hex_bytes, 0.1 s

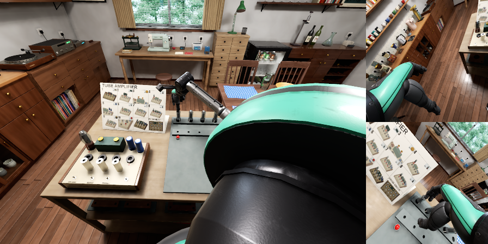R -29 442 634, 0 100 1, -23 -1 97, 56, tips 15 11 124, 24 82 125, 6 82 125, -10 41 66, -21 39 60. L -496 166 -209, 0 100 0, 77 0 -64, 96, tips 15 12 123, 21 -106 124, 4 -106 125, -13 -107 122, -28 -104 102. Base. Head -50 40. Camera 660, 1 66 75, 100 -2 0

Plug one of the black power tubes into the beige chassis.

7088A58518008008006AD800800800800800800800800800800800800800800800800800800800800800000800800800800800800800800800800800800800800800800800800800800
